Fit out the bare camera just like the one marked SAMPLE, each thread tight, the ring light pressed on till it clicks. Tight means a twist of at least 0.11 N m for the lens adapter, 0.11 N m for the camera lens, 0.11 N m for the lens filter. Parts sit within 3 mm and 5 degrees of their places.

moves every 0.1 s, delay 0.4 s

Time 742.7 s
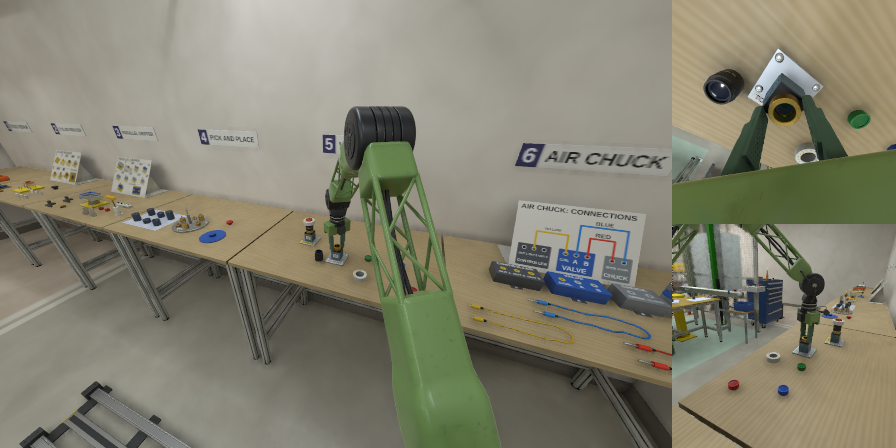C527 R500648468500600500581500559046e520516377

R500500500500461500500
R500500500500461500500
R500500500500460500500
R500500500500460500500
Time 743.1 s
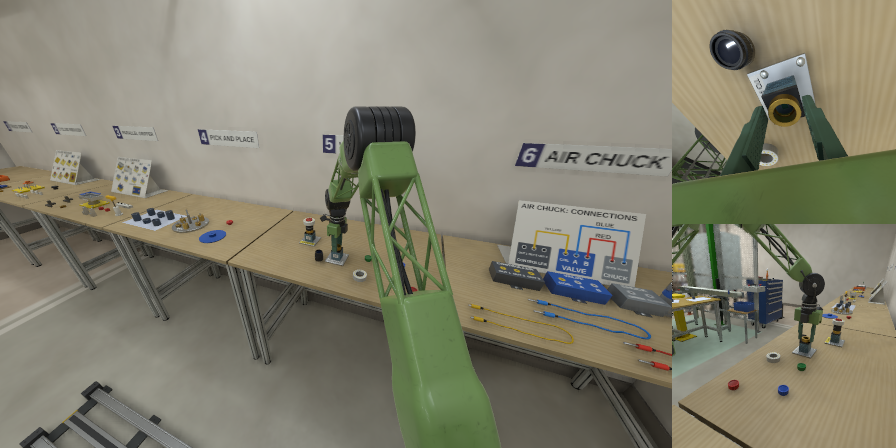C527 R500648468500600500526500597046e520516377

R500500500500460500500
R500500500500460500500
R500500500500460500500
R500500500500460500500
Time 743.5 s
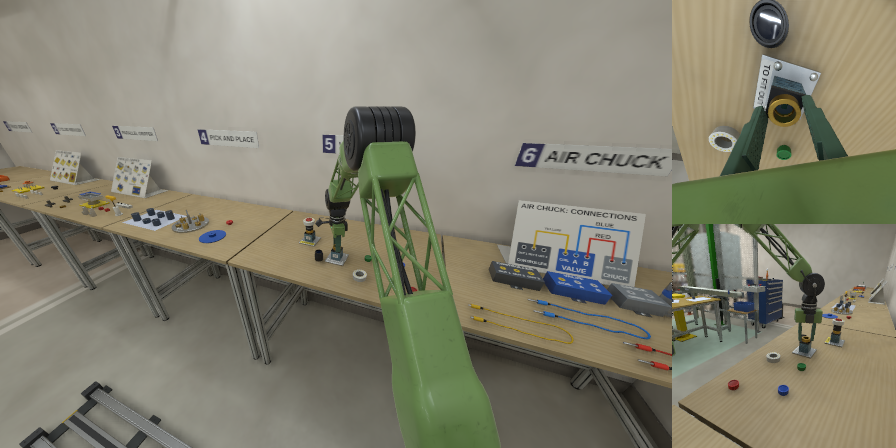C527 R499648468500600500467500594046e520516377

R500500500500461500500
R500500500500461500500
R500500500500460500500
R500500500500465500482
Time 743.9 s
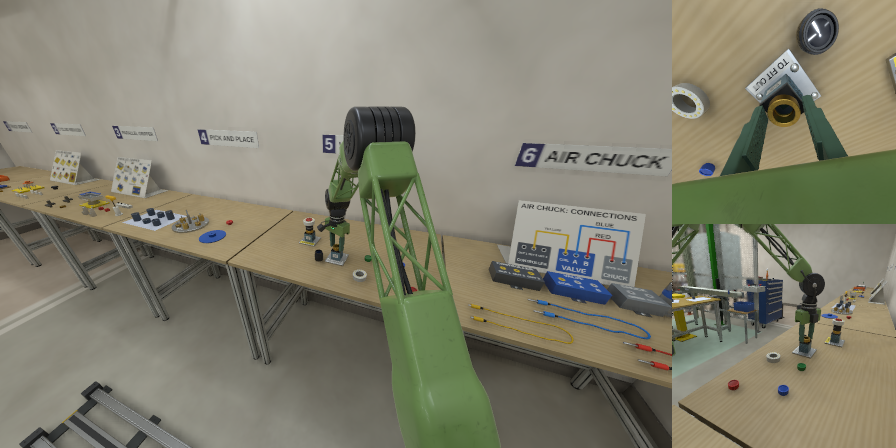C527 R500648468500600500419500558046e520516377

R500500500500494500500
R500500500500524500500
R500500500500538500500
R500500500500540500500
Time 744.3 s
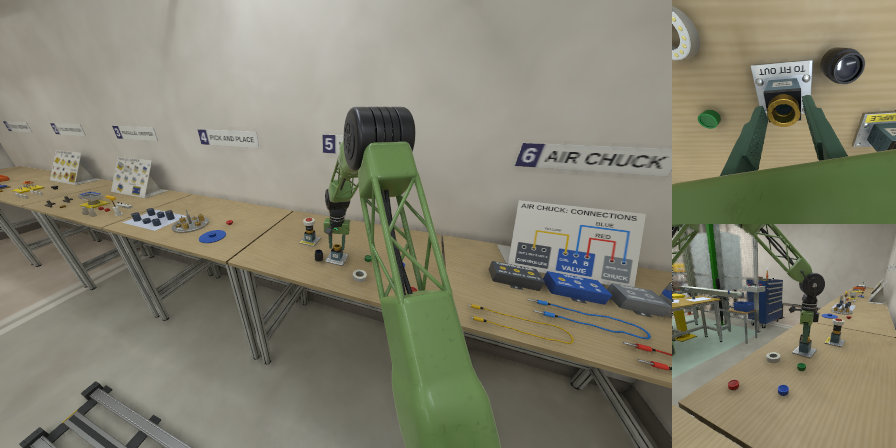C527 R500648467500600500401500511046e520516377

R500500500500540500500
R500500500500540500500
R500500500500540500500
R500500500500540500500
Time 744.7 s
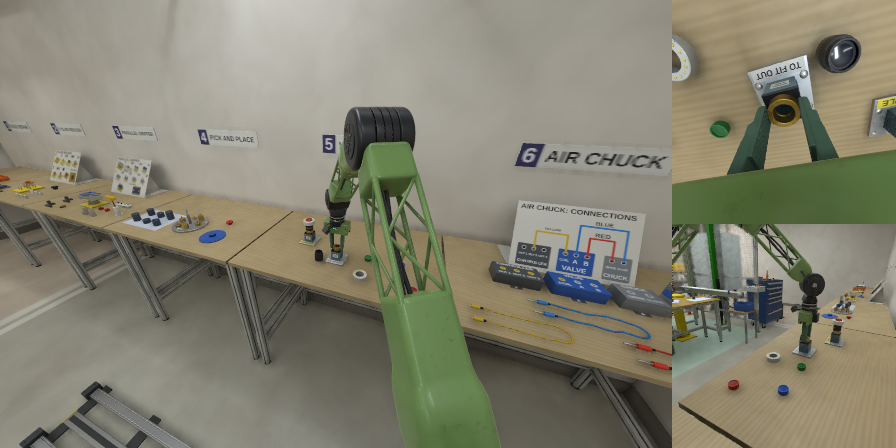C527 R500648468500600500413500549037e520516377

R500500500500540500500
R500500500500540500500
R500500500500540500500
R500500500500540500500
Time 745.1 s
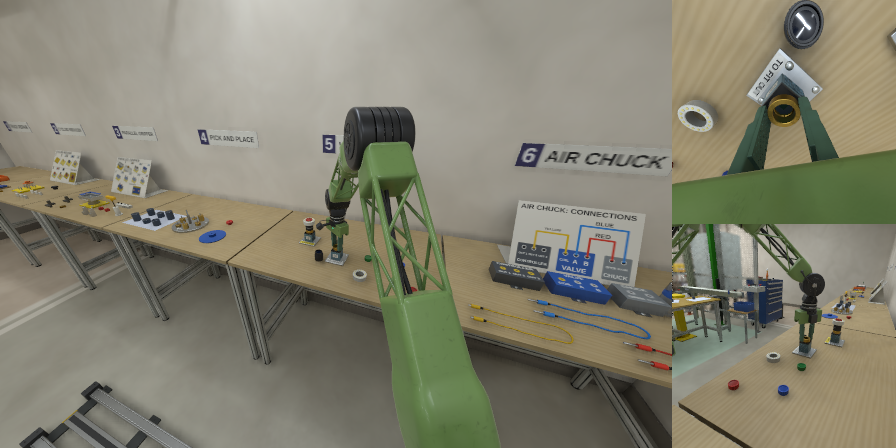C527 R500648468500600500456500590037e520516377

R500500499500540500500
R500500499500540500500
R500500499500540500500
R500500499500540500500
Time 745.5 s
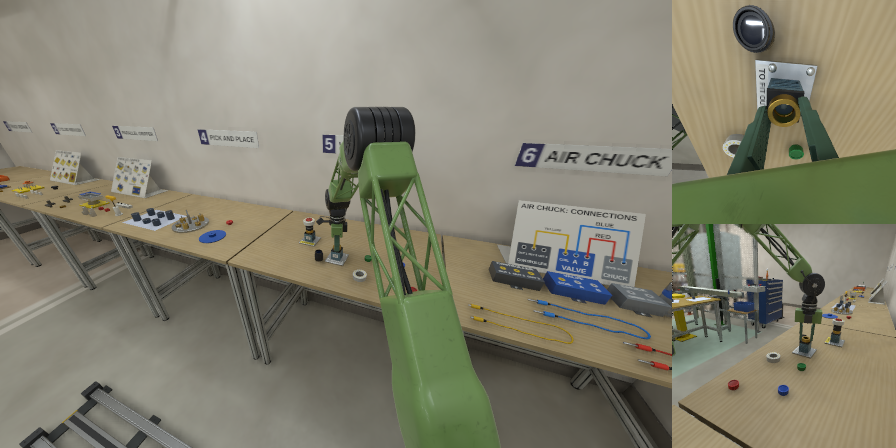C527 R500648468500600500516500599037e520516377

R500500499500540500500
R500500499500540500500
R500500499500540500500
R500500499500539500500
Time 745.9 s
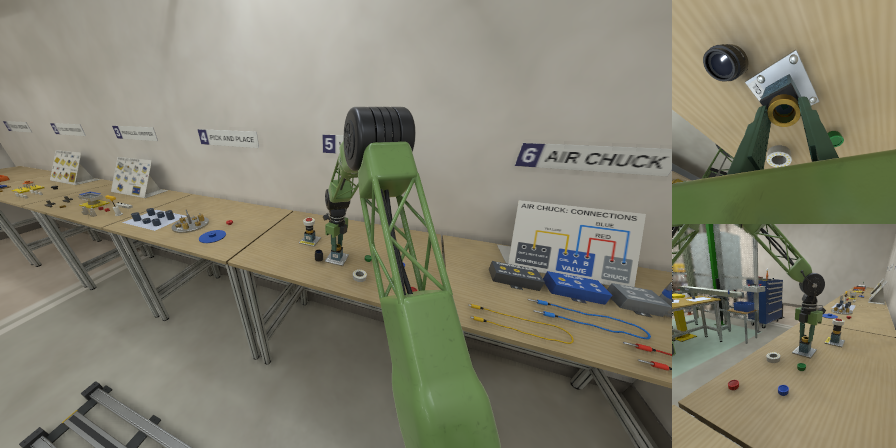C527 R500648468500600500569500572037e520516377

R500500499500539500500
R500500499500540500500
R500500499500540500500
R499500499500540500500
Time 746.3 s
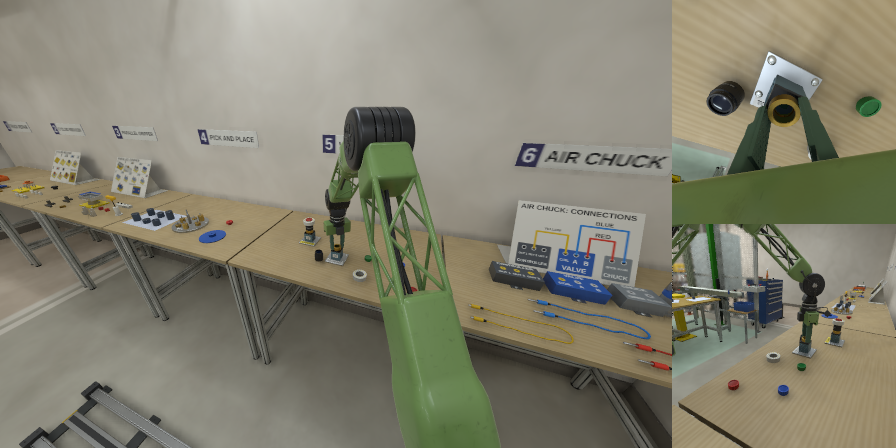C527 R500648468500600500598500520037e520516377

R499500499500540500500
R499500499500540500500
R500500499500540500500
R499500499500540500500
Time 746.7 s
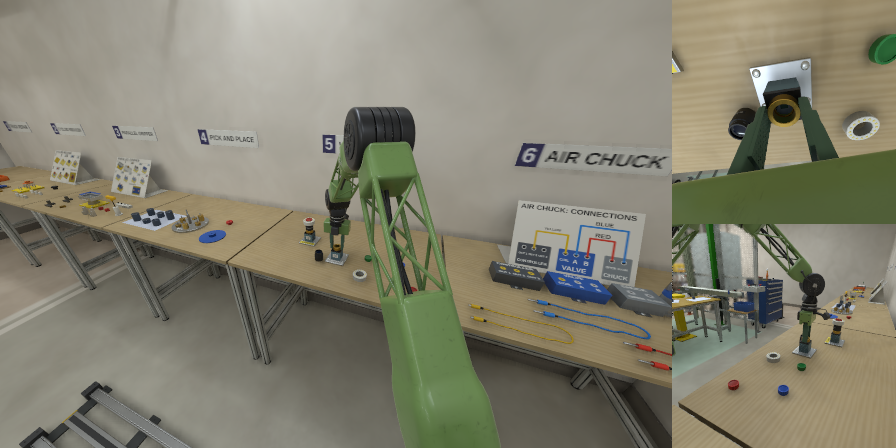C527 R500648468500600500595500468037e520516377

R499500499500540500500
R499500499500540500500
R499500499500540500500
R499500499500540500500
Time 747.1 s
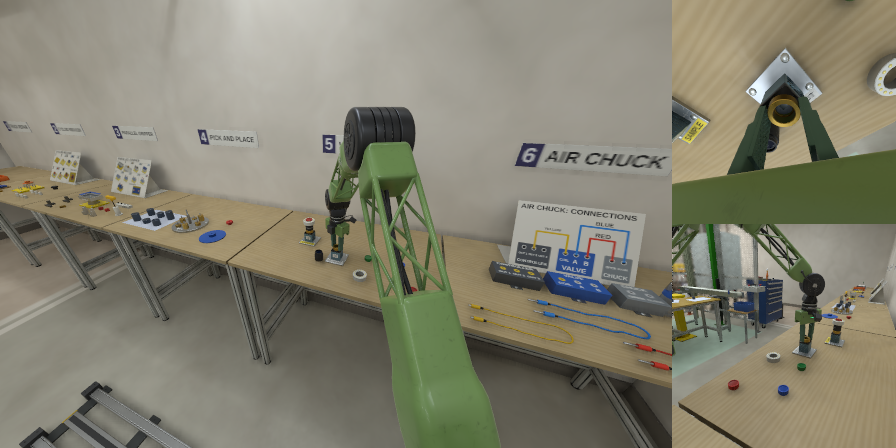C527 R500648468500600500553500415037e520516377

R499500499500539500500
R499500500500539500500
R499500500500540500500
R499500500500540500500
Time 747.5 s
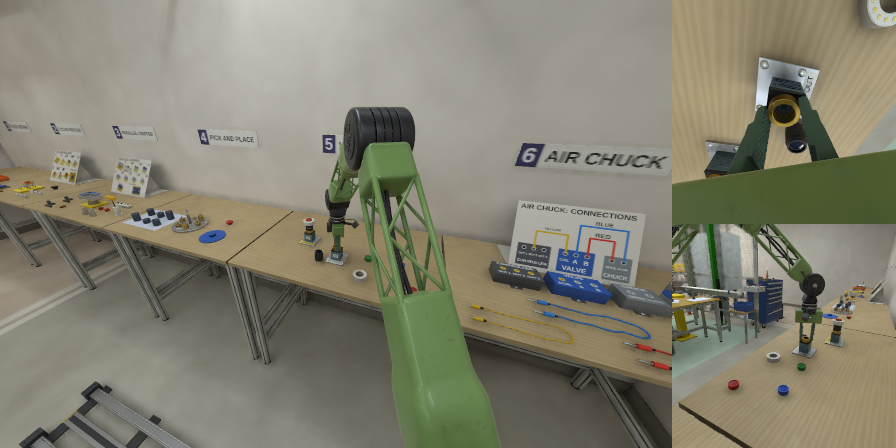C527 R500648468500600500496500400037e520516377

R499500500500540500500
R499500500500540500500
R499500500500537500510
R499500500500523500509
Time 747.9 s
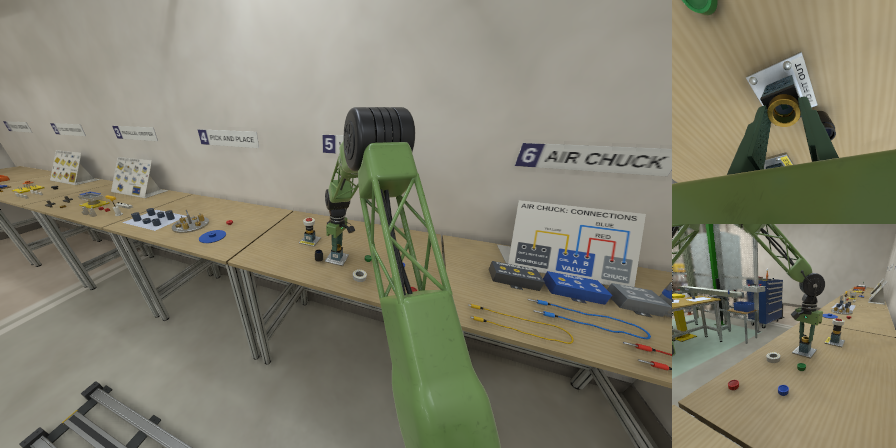C527 R500648468500600500446500416037e520516377

R500500500500508500500
R500500500
hold
hold
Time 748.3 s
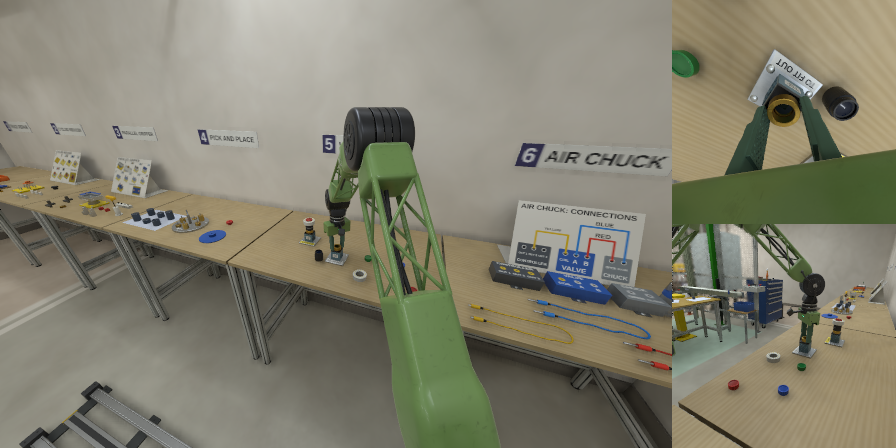C527 R499648468500600500409500459047e520516377

R500500500500483500500
R500500500500466500500
R500500500500460500500
R500500500500459500500
R500500500500459500500
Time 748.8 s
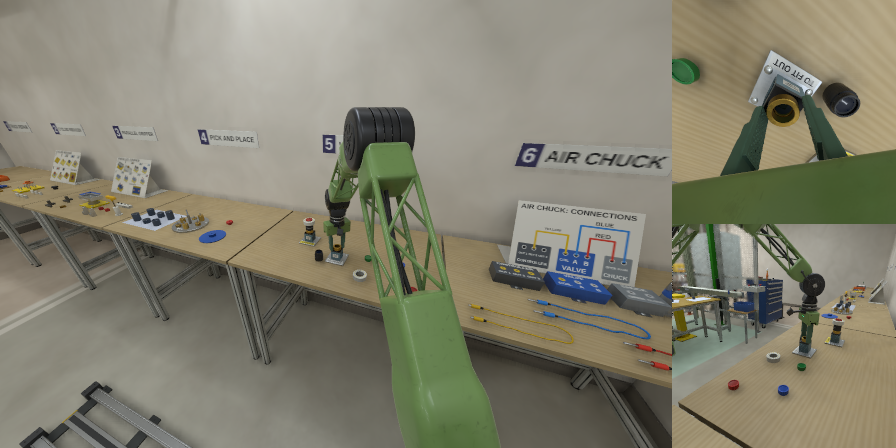C527 R500648468500600500410500457046e520516377

R500500500500459500500
R500500500500460500500
R500500500500460500500
R500500500500459500500
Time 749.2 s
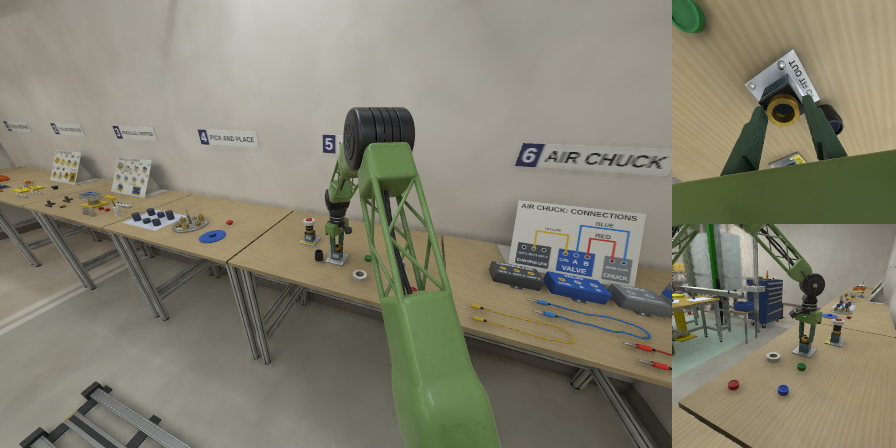C527 R500648468500600500444500417046e520516377

R500500500500459500500
R500500500500460500500
R500500500500460500500
R500500500500459500500
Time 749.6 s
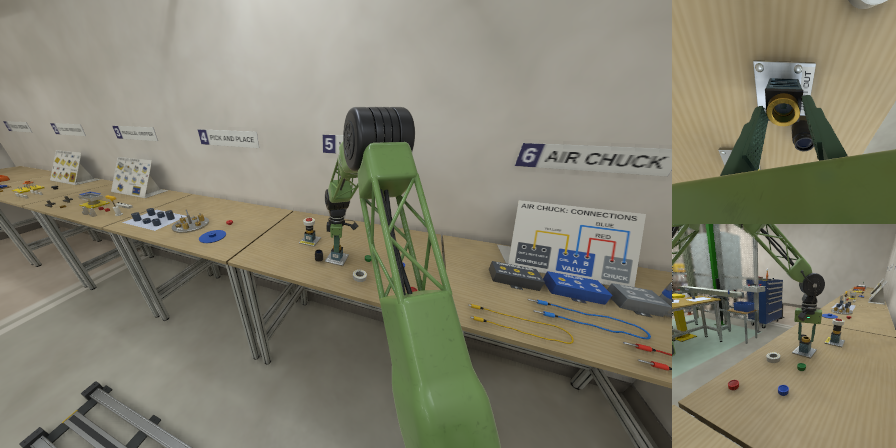C527 R500648468500600500510500400046e520516377

R500500500500459500500
R500500500500460500500
R500500500499460500500
R500500500499459500500
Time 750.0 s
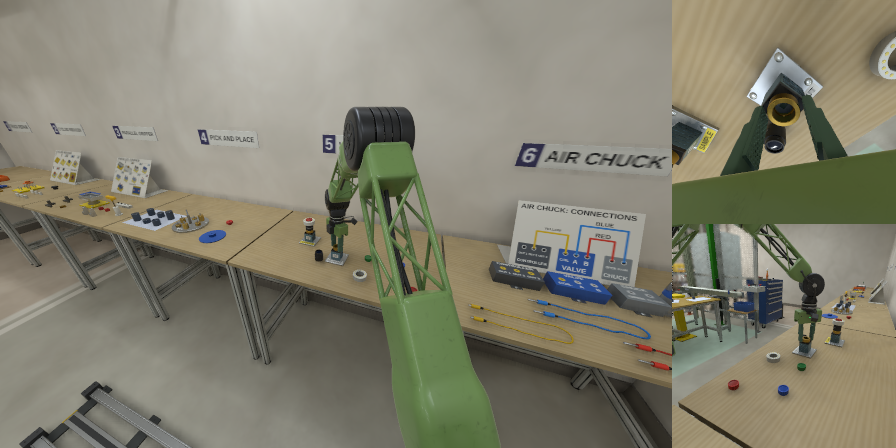C527 R500648468500600500565500424046e520516377

R500500500500459500500
R500500500500460500500
R500500500500460500500
R500500500500459500500
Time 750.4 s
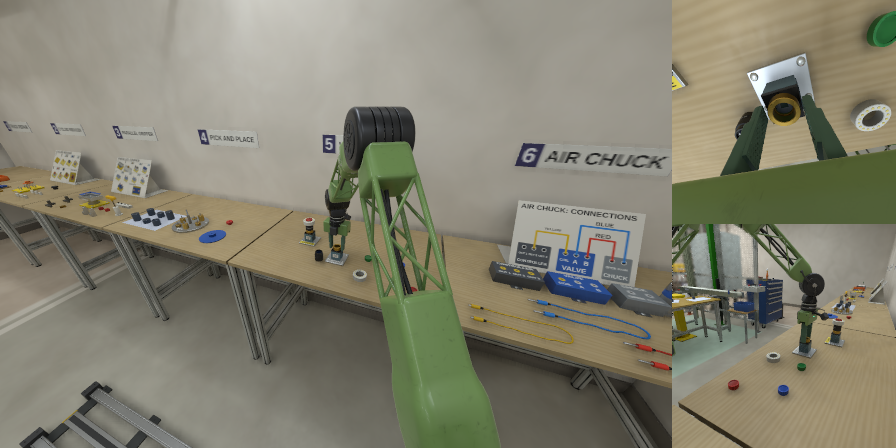C527 R500648468500600500597500476046e520516377

R500499500500459500500
R500500500500460500500
R500501500500460500500
R500500500500459500500
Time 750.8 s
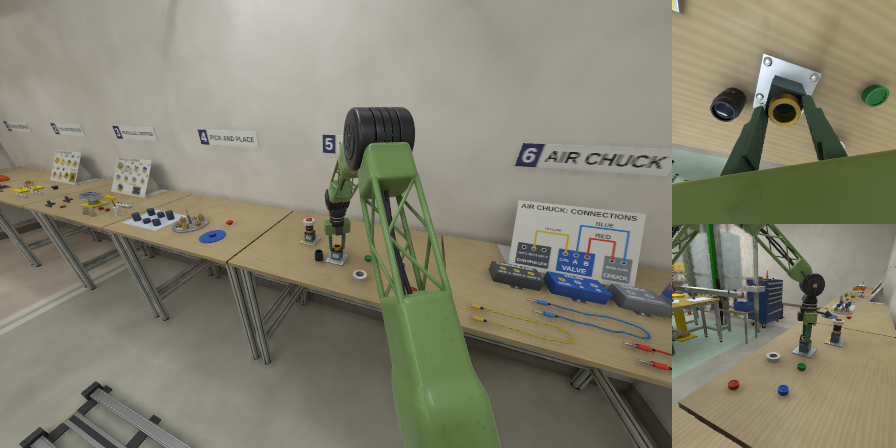C527 R500648468500600500593500537046e520516377

R500500500500459500500
R500500500500460500500
R500500500500460500500
R500500500500459500500
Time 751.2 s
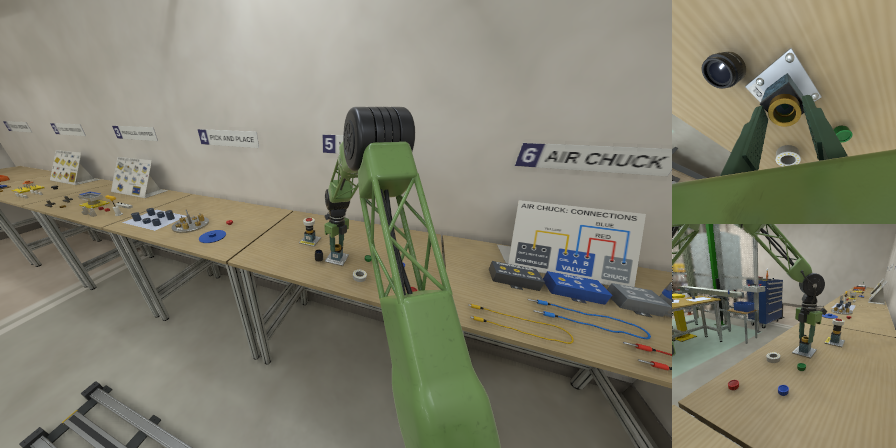C527 R500648467500600500561500579046e520516377

R500500500500459500500
R500500500500460500500
R500500500500460500500
R500500500500459500500
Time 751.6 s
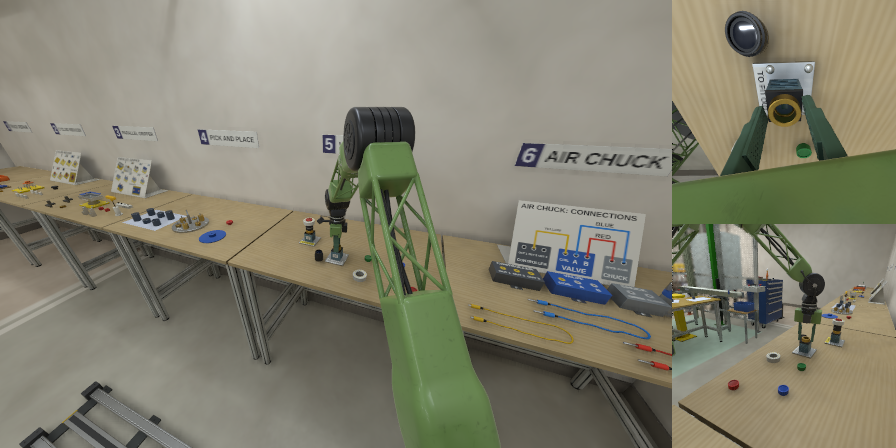C527 R500648468500600500504500600046e520516377

R500500500500469500482
R500500500500500500500
R500500500500528500500
R500500500500539500500
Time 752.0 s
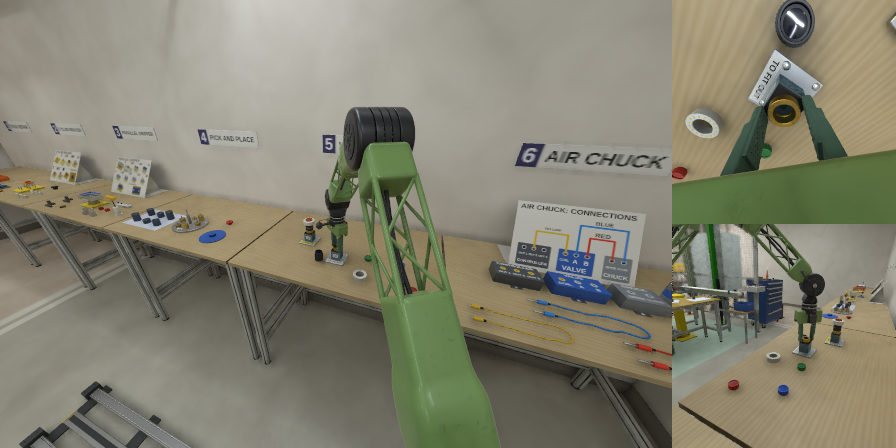C527 R500648467500600500439500580046e520516377

R500500500500540500500
R500500500500540500500
R500500500500541500500
R500500500500541500500
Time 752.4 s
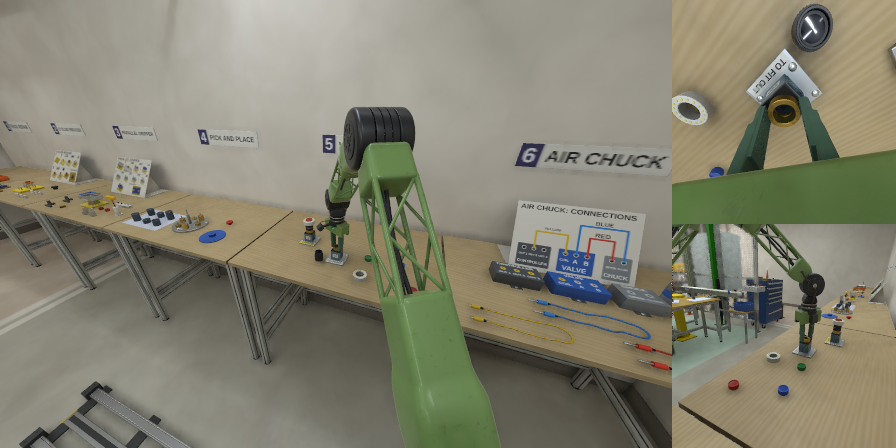C527 R500648468500600500447500585037e520516377

R500500500500540500500
R500500499500540500500
R500500499500540500500
R500500499500540500500
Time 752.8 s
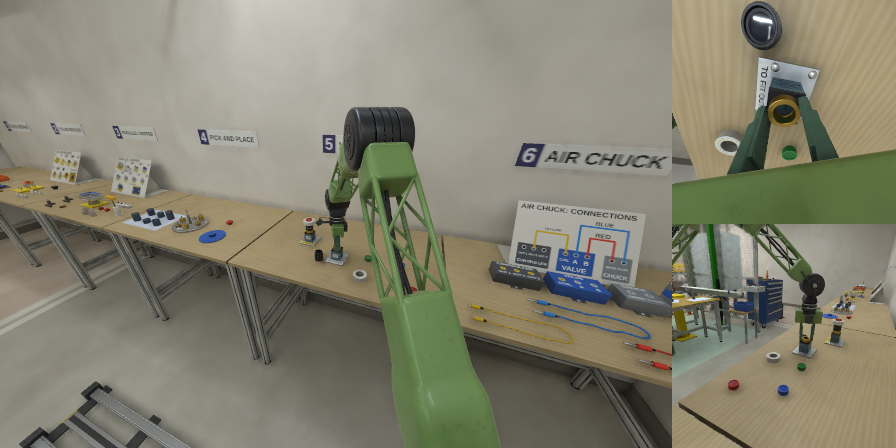C527 R499648468500600500506500600037e520516377

R500500499500540500500
R500500499500540500500
R500500499500540500500
R500500499500540500500
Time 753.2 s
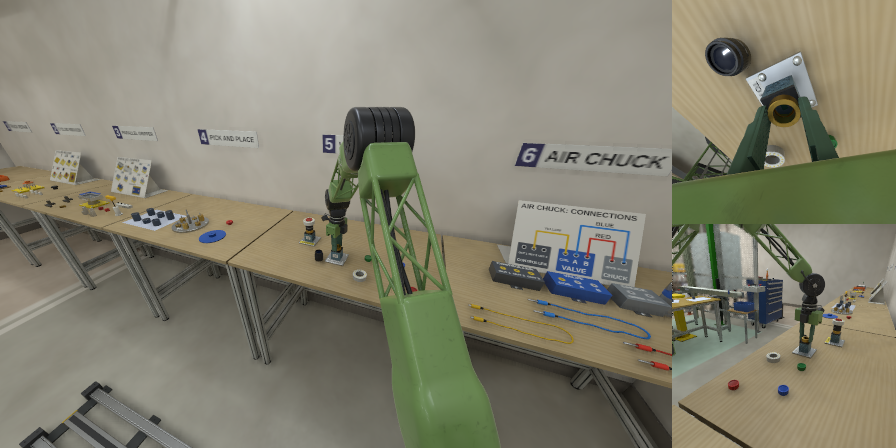C527 R500648468500600500562500579037e520516377

R500500499500540500500
R500500499500541500500
R500500499500541500500
R499500500500541500500
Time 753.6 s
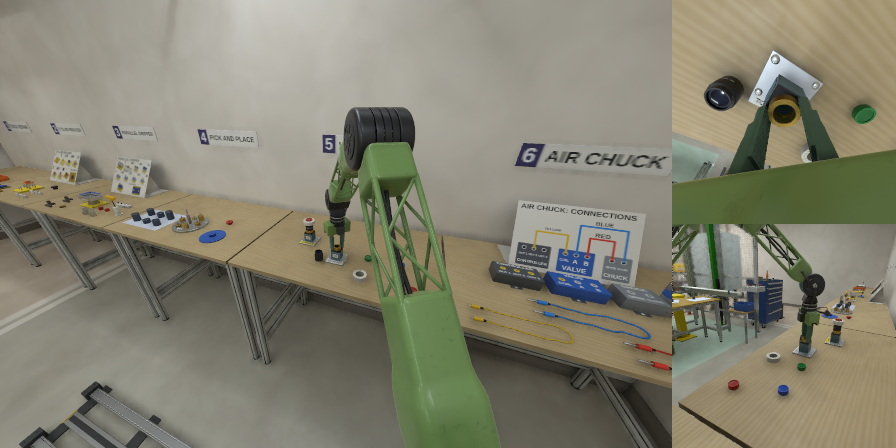C527 R500648468500600500595500530037e520516377

R499500500500536500500
R500500500500522500500
hold
hold
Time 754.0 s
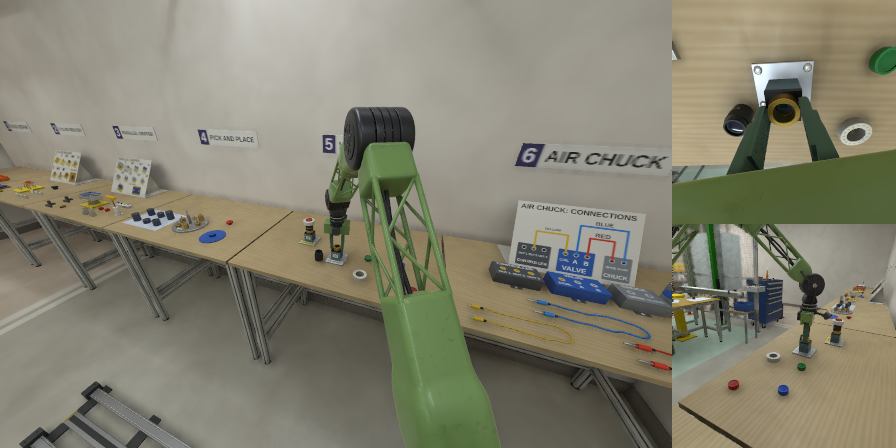C527 R500648468500600500598500478037e520516377

R500500500500501500510
hold
hold
hold
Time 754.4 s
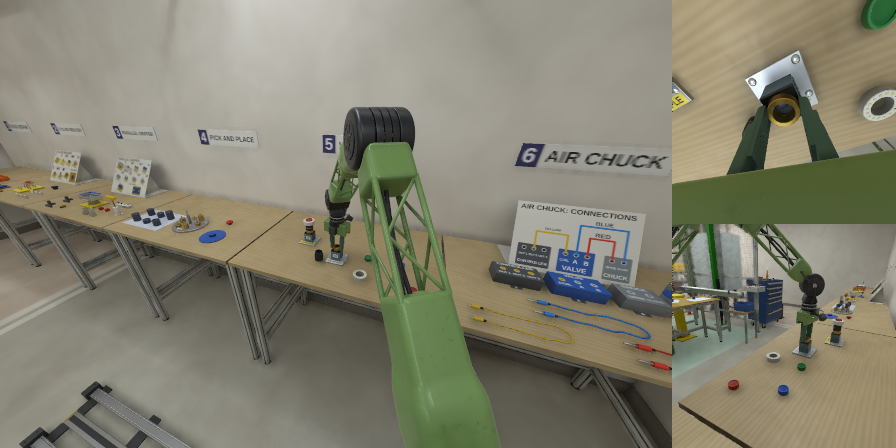C527 R500648467500600500585500447037e520516377

hold
hold
R500496500
R500492500500500500509
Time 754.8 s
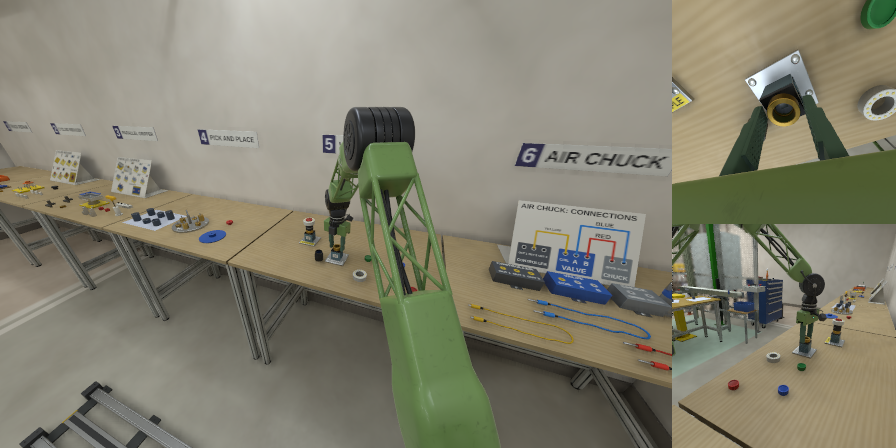C527 R500648467500600500585500447047e520516377

R499486500
R498481500500498500500
R495479500500491500500
R492481499500483500500
R487488498500473500500
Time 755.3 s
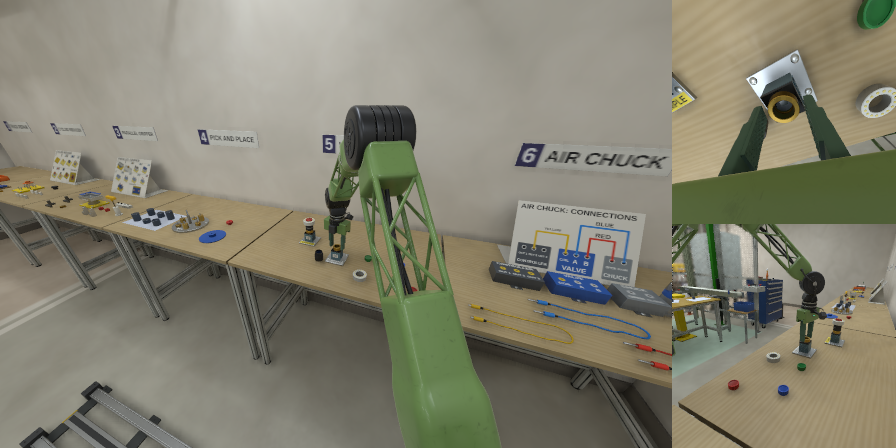C527 R500645468500600500585500447056e521515375

R482494498500464500500
R480501499500461500500
R481507498500460500500
R481510498500460500500
